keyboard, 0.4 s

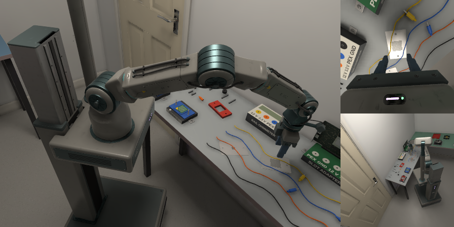R 444 727 636, -1 100 1, -22 0 -98, 52. Base. Camera 1617, 2 66 75, 100 -4 0

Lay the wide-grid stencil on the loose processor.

> d2 f10 s2
